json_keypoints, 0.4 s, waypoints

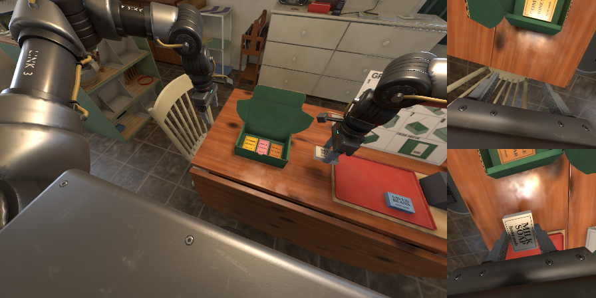R 528 -224 869, 0 0 -100, 100 0 0, 49. L 546 236 911, 13 -9 -99, -99 -1 -13, 87. Base. Head 20 55. Camera 118 25 1319, 54 20 -81, 34 -94 0
{"right": {"points": [527.9, -223.7, 989.4, 493.5, -223.8, 869.3, 562.8, -223.9, 869.5]}, "left": {"points": [530.8, 245.9, 1029.3, 493.4, 235.0, 903.9, 599.3, 236.1, 917.7]}, "base": [0.0, 0.0, 0.000], "head": [0.351, 0.952]}

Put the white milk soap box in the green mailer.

{"right": {"points": [538.0, -81.3, 987.2, 506.4, -81.5, 867.1, 570.2, -81.1, 867.3]}, "left": {"points": [530.8, 245.9, 1029.4, 493.4, 234.9, 904.0, 599.3, 236.0, 917.7]}}
